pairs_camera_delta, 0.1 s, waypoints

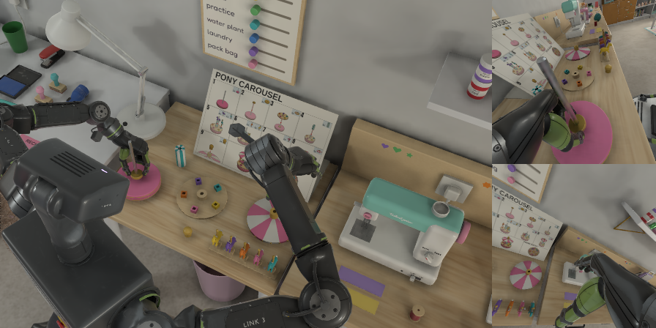R 97 40 1209, -3 62 78, 72 -53 45, 96, tips 15 -12 123, 21 106 124, 4 106 125, -13 107 122, -28 104 102. L -341 25 1642, -2 87 50, -100 0 -3, 20, tips 15 -22 124, 14 -69 125, 6 -44 64, -10 -42 57, -22 -41 52. Base. Camera 1329, 3 -62 -78

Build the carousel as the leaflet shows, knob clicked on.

R: position x=+0 y=+0 z=+0 rotation rx=+0.1 ry=+0.0 rz=+0.0 | L: position x=+0 y=+9 z=+11 rotation rx=+0.3 ry=+0.0 rz=+0.0 grip=-15 thumb thumb_x=+1 thumb_y=-8 thumb_z=-1 index index_x=+1 index_y=+7 index_z=-1 middle middle_x=+0 middle_y=+0 middle_z=+1 ring ring_x=+0 ring_y=+0 ring_z=+0 little little_x=+1 little_y=+0 little_z=+0 | base forward=+0 left=+0 turn_left=+0.0
